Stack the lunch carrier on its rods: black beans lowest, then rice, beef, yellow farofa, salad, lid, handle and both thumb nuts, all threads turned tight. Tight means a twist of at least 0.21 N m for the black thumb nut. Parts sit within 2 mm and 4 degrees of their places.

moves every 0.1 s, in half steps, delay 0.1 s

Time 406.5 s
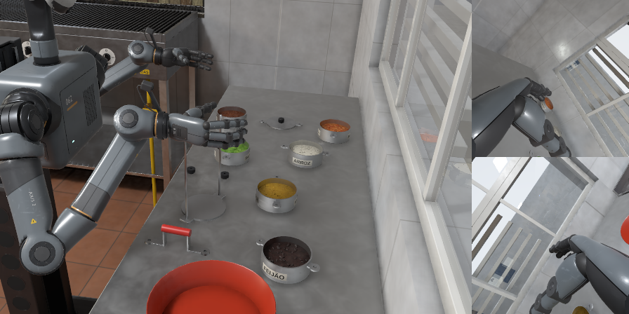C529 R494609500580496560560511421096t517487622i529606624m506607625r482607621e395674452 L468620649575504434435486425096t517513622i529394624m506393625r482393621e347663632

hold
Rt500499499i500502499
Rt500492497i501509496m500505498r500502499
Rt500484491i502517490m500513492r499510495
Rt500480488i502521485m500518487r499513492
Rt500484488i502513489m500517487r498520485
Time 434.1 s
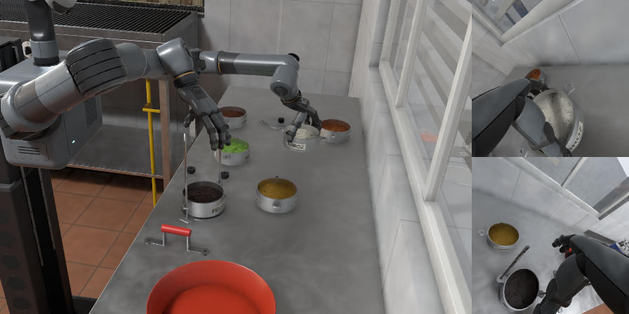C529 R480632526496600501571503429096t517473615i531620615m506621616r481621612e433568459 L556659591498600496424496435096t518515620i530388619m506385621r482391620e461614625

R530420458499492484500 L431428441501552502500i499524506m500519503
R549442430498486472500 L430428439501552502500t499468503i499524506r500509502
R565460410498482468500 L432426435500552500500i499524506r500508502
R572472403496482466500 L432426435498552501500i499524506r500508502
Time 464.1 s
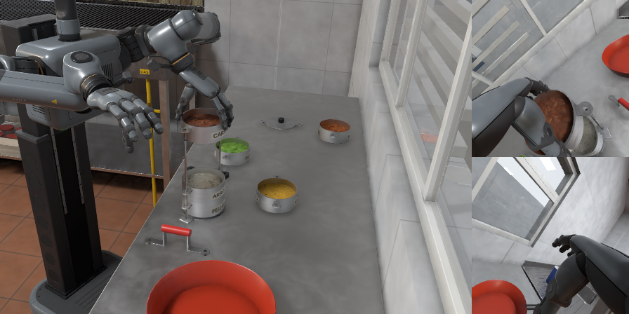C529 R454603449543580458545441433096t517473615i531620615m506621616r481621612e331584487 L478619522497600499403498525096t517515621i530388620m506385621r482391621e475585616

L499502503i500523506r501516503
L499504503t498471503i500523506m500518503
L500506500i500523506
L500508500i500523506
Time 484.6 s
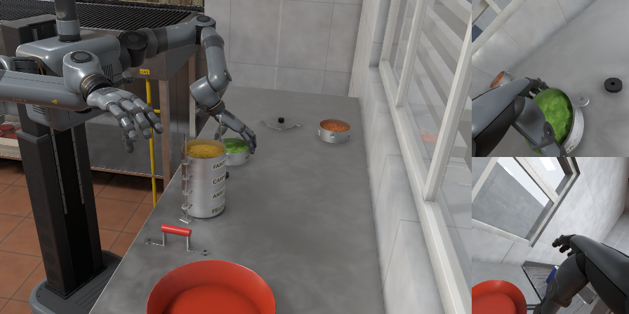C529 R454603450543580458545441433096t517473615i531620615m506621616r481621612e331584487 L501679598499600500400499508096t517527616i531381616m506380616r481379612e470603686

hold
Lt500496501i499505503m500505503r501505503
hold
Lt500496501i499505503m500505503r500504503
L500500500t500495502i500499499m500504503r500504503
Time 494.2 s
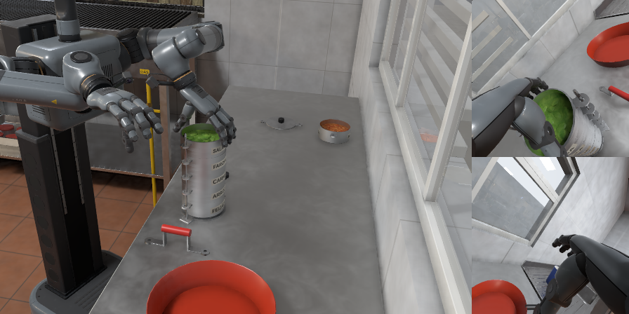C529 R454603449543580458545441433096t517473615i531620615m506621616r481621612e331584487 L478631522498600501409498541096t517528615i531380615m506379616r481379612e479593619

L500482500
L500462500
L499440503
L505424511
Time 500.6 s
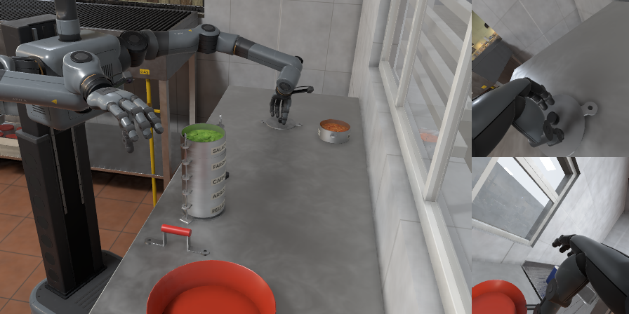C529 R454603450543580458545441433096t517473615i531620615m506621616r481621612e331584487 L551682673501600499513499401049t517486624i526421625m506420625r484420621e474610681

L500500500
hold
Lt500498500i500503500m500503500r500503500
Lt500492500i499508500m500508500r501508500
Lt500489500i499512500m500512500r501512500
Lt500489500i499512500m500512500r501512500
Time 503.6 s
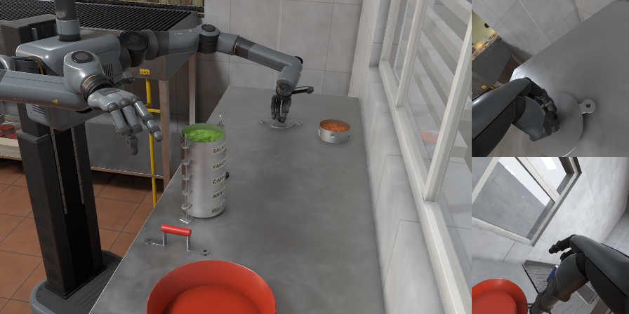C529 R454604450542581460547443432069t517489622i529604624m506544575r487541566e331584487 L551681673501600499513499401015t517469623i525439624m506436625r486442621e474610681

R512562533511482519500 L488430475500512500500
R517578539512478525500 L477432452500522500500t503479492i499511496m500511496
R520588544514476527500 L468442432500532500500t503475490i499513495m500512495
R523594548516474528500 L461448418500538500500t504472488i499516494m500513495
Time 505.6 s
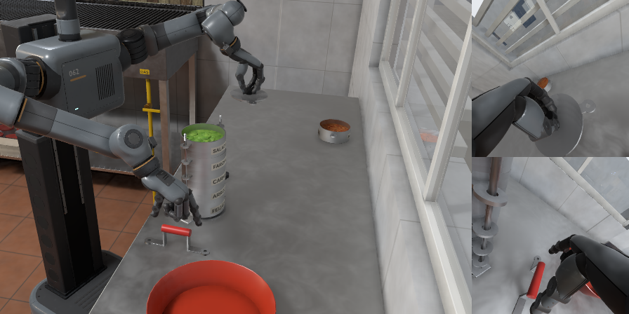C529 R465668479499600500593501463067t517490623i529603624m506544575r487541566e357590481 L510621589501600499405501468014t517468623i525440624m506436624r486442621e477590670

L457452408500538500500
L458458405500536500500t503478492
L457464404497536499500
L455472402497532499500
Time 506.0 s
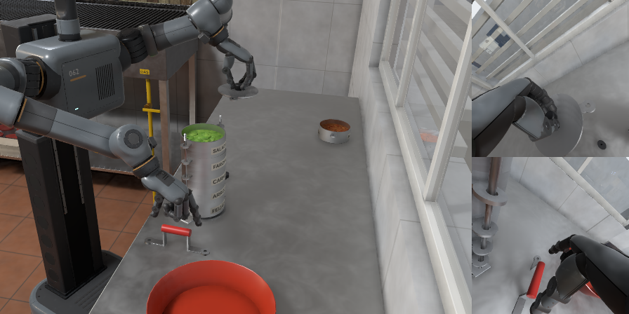C529 R465668479499600500593501463067t517490623i529603624m506544575r487541566e357590481 L501611569501600500400501497014t517468623i525440624m506436624r486442621e480587655

L454478403500526500500
L454488403500522500500
L455496405497520499500
L455500405497518499500
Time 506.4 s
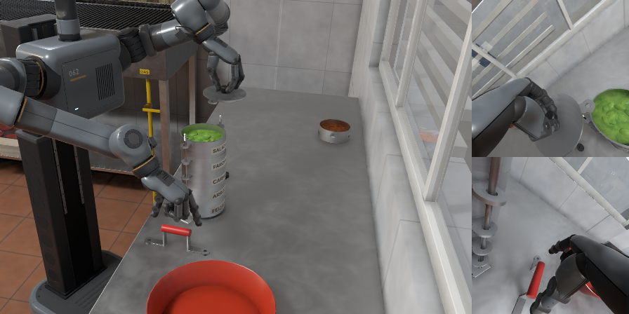C529 R465668479499600500593501463067t517490623i529603624m506544575r487541566e357590481 L490606548501600500402501519014t517468623i525440624m506436624r486442621e480585637

L457504408500514500500
L463516421500512500500t502479492i499511496
L473528439497510499500
L485534467497506499500
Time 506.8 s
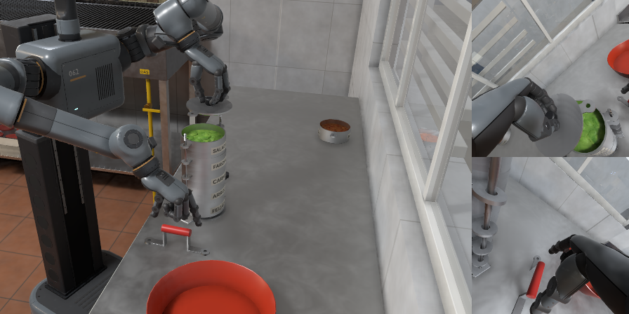C529 R465668479500600500593501463067t517490623i529603624m506544575r487541566e357590481 L481608528500600500405500530014t517468623i525440624m506436624r486442621e477584620

L496530491
L498518501
L499506503
hold
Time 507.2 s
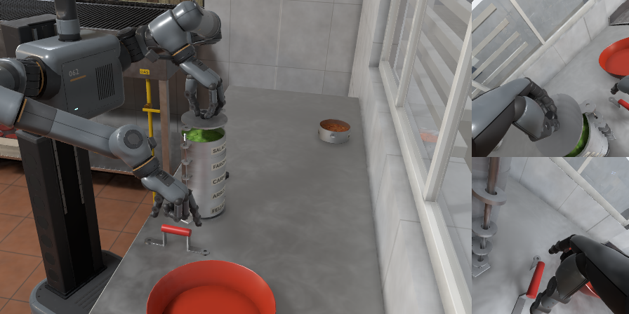C529 R465668479499600500593501463067t517490623i529603624m506544575r487541566e357590481 L479614523500600499405501532014t517468623i525440624m506436624r486442621e476586617

L500498500
hold
hold
hold
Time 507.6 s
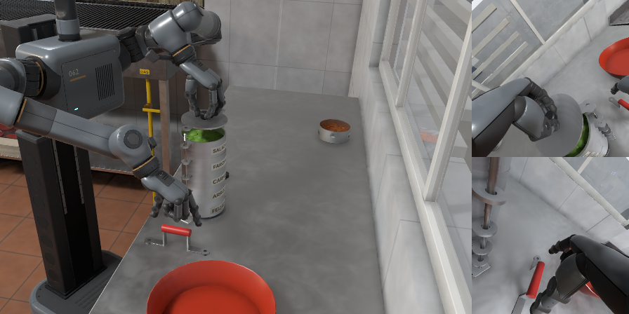C529 R465669479500600500593501463067t517490623i529603624m506544575r487541566e357590481 L479614523500600499405501532014t517468623i525440624m506436624r486442621e476586617

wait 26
Lm500513494
hold
hold
hold
hold
hold
hold
hold
hold
hold
hold
hold
hold
hold
hold
hold
hold
hold
hold
hold
L497504499501504497500
L496506501501506497500
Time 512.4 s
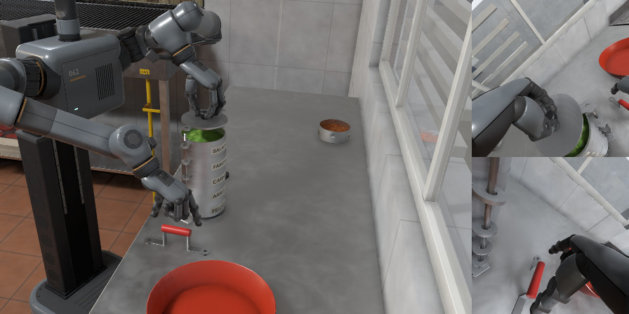C529 R465668479500600500593501463067t517490623i529603624m506544575r487541566e357590481 L479614523501600499406501533014t517468623i525440624m506436624r486442621e476586617

L497508502501504497500
L498508501
L500508500
L500508500
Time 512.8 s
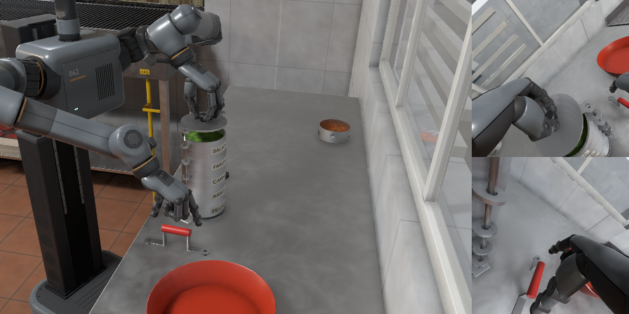C529 R465668479500600500593501463067t517490623i529603624m506544575r487541566e357590481 L479616523502600499406503535014t517468623i525440624m506436624r486442621e477587618

L498510501
L498510501
L500510500
L500508500
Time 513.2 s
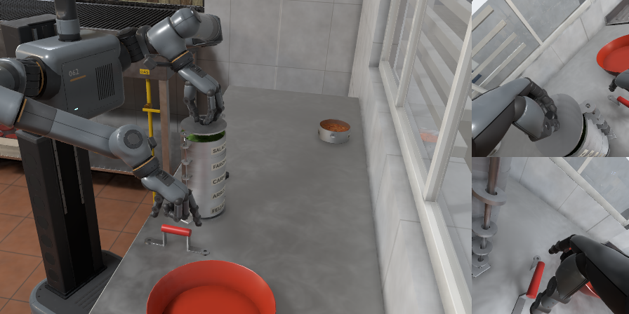C529 R465668479500600500593501463067t517490623i529603624m506544575r487541566e357590481 L479618523503600499406503535014t517468623i525440624m506436624r486442621e477588618

hold
hold
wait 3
Lt503480493m500514493
hold
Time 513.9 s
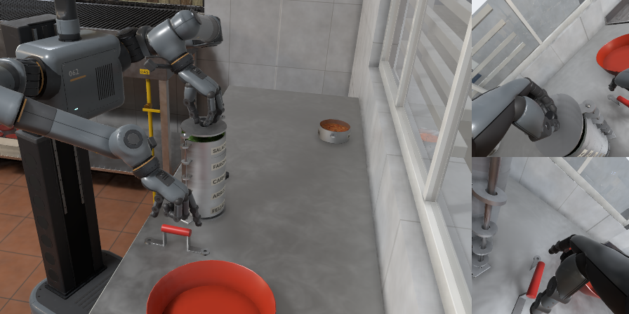C529 R465668479500600500593501463067t517490623i529603624m506544575r487541566e357590481 L479619523502600499406503535014t517468623i525440624m506436624r486442621e477588618

hold
hold
Lt502478492
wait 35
Lt501478492
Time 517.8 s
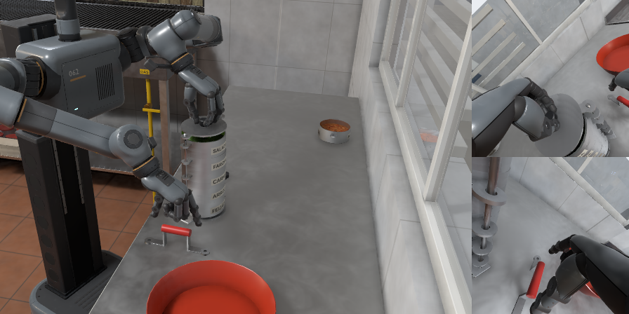C529 R465668479500600500593501463067t517490623i529603624m506544575r487541566e357590481 L479619523502600499406503535014t517469623i525440624m506437624r486442621e477588618

hold
hold
hold
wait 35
R498512501 L501510502499502503500
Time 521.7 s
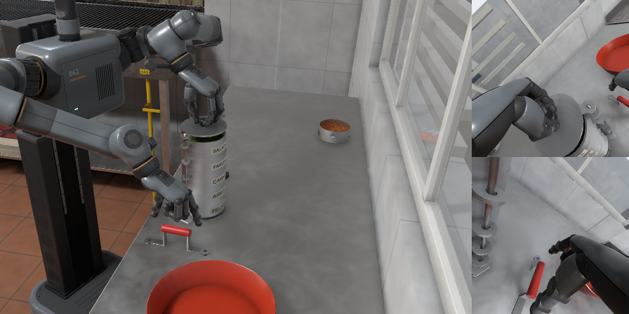C529 R465668479500600500593501463067t517490623i529603624m506544575r487541566e357590481 L479619523502600499406503535014t517469623i525440624m506436624r486442621e477588618

R498524501 L501518502499502506500
R498530501 L501520502499502506500
R500532500 L503518501501502504500
R500528500 L501510502499502503500
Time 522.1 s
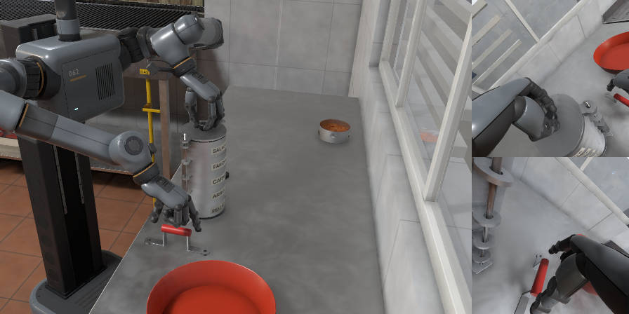C529 R465674479499600500593501463067t517490623i529603624m506544575r487541566e357592480 L479623523499600499407500537014t517469623i525440624m506437624r486442621e478590619

R498522501
hold
hold
R500500500
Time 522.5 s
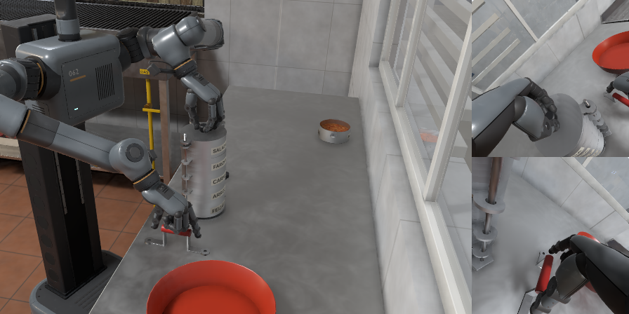C529 R464678479500600500593500463067t517490623i529603624m506544575r487541566e358594480 L479624523498600498407499537014t517469623i525440624m506437624r486442621e479591620

L500500500
hold
hold
hold
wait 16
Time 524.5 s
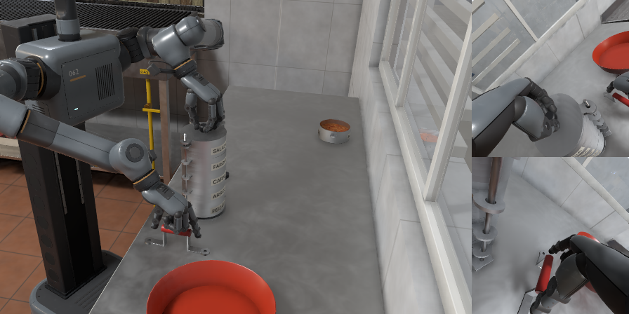C529 R464678479500600500593500463067t517490623i529603624m506544575r487541566e358594480 L479624523498600498407499537014t517469623i525440624m506437624r486442621e479591620

hold
Rt500506501i500495501 Lt502483494i500508497m500510495
Rt500512501i499489501 Lt500494498i500503499m500504498
Rt500514500i499487500 Lt500501500i500499500m500499500r500499500
Rt499511500i499490500 Lt500501500i500499500m500499500r500498500
Rt500503500i500498500 Lt500501500i500498500m500498500r500497500
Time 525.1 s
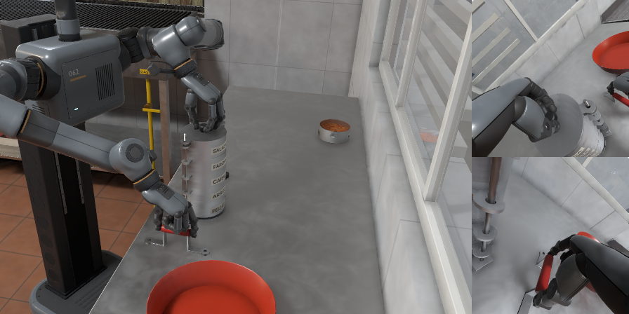C529 R464678479500600500593501463048t517503624i528590625m506544575r487541566e358594480 L479624523498600498407499537017t517471623i525439624m506435624r486442621e479591620

Rt501517500i499484500m500500498r500500498 Lt500502500i500497500m500498500r500497500
Rt502533497i497468496m500500497r500500497 Lt500506500i501493500m500494500r499493500
Rt503541494i497460493m500500497r500500497 Lt500511501i501487501m500489501r499488500
Rm500500497r500500497 Lt500512501i501487501m500489501r499484500
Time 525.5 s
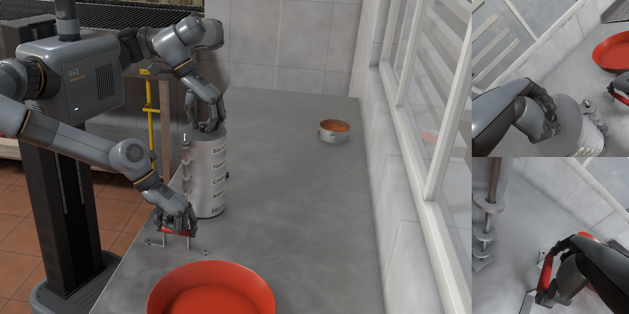C529 R464678479500600500593500463044t515506624i527589625m506544572r487541564e358594480 L479624523498600498407499537027t517475623i525434624m506430624r486435621e479591620

Rt506542492i496458491m500500497r500500497 L500500500
Rt508542492m500500497r500500497 Lt500504500i500496500
Rm500500497r500500497 Li500498500
hold
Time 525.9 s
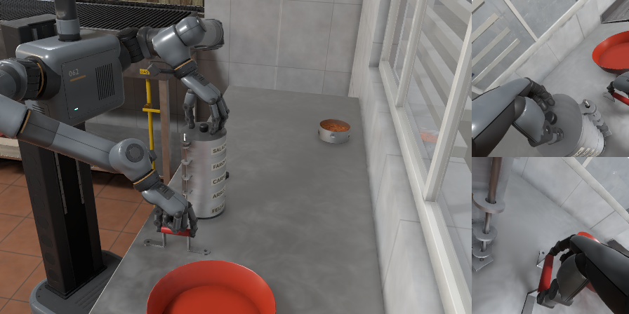C529 R464678479500600500593500463044t513506624i527588625m506544569r487541560e358594480 L479624523498600498407499537046t517485624i526422625m506421625r485422621e479591619

Rt508541492m500500497r500501497
hold
Rt508541492m500500497
hold
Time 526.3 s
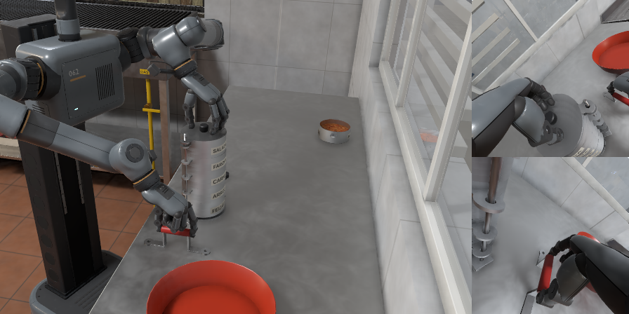C529 R464678479500600500593500463044t514506624i527588625m506544565r487542557e358594480 L479624523498600498407499537047t517485624i526422625m506421625r485421621e479591619

hold
R500480500 L500482500
R500460500e492474506 L501464502
R501436502t508542492m500501500r500501499 L502442513497502495500
R499420503 L503428529492502491500
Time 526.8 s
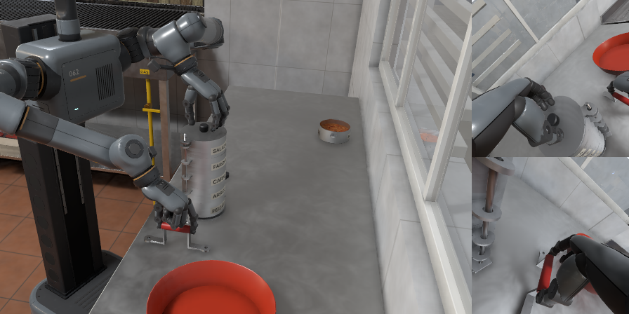C529 R465674479500600500593500463044t515506624i527588625m506544564r487542557e358592481 L479620523498600498407499537047t517485624i526422625m506421625r485421621e478590619

R499412503500504500500 L508424558482506483500
R499410503500510500500 L514432585473510475500
R499408503500516500500 L519452603474512472500
R501408502500522500500e496466512 L522476611478514474500
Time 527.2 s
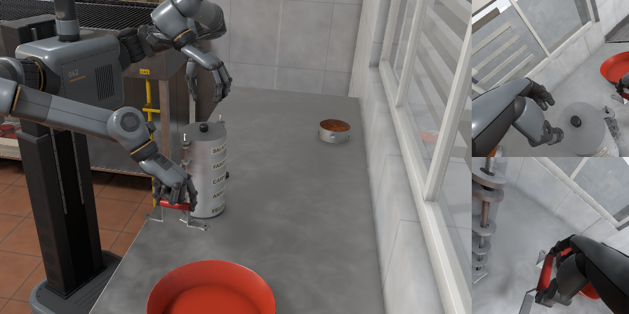C529 R464655479500600501591500459044t516506624i527588625m506545564r486543556e354586482 L481605534511598485410516540047t517485624i526422625m506421625r485421621e480585635

R501414502499530503500 L522518604487514480500
R503418501499536503500 L520554593498512487500
R502428499500538500500 L517578575504508492500
R501434497500542500500 L514592560507506496500
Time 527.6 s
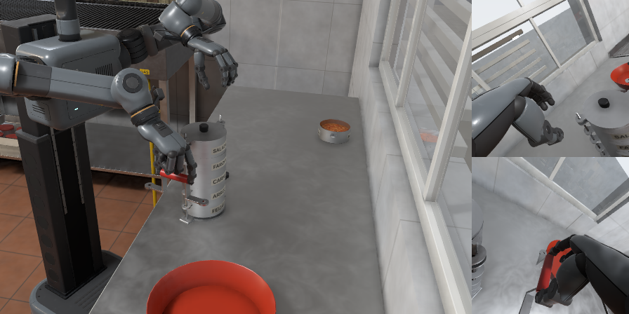C529 R465636480499600500580501441044t516506624i527588625m506545564r486543556e354579485 L487607557525593472419536546047t517485624i526422625m506421625r485421621e477588667

R501440497500546500500 L510602547506506498500
R500444500500548500500 L507604536504504499500
R502448506500550500500t508542492e538470520 L508602526
R504450509498552501500e545468523 L504596517502502499500
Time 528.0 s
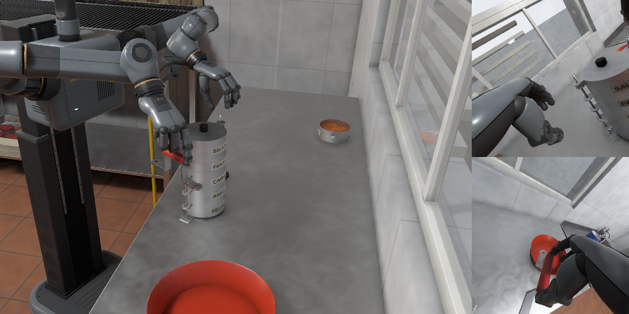C529 R464623479500600501555501417044t516506624i527588625m506545564r486543556e359574487 L490629567527593475422536551047t517485624i526422625m506421625r485421621e471593681

R507456514498550501500e550472524 L501582509
R507460522500550500500e553474529 L499568503
R509464530500550500500e558476533 L500550500
R513470540498550501500e564478537 L501534502
